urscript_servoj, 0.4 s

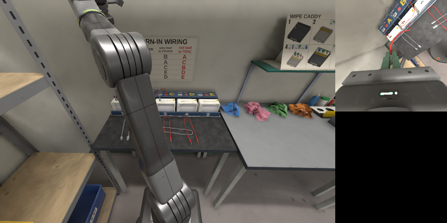R joints -41 31 22 -5 105 78, 552 317 518, 34 19 -92, -57 -74 -36, 6. Torso joints 368. Base. Head 3 38. Camera -83 6 623, 79 4 -62, 5 -100 0
servoj([-0.7153, 0.5427, 0.3793, -0.0865, 1.8260, 1.3590])
rq_move(241)
set_torso([0.368])
set_base([0.000, 0.000, 0.0000])
set_head([0.0521, 0.6623])

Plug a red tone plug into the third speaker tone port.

rq_move(255)
set_base([0.000, 0.000, 0.0003])
